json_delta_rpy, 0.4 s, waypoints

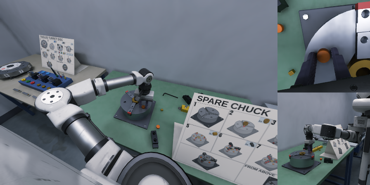R 611 134 122, -9 -2 -100, -13 99 0, 29. Base. Camera 247 29 614, 67 25 -70, 35 -94 0

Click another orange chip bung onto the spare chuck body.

{"arm": {"position": {"x": -0.1, "y": 0.4, "z": 1.4}, "rotation": {"roll": 0.4, "pitch": 0.2, "yaw": 0.0}, "grip": 0.33}}
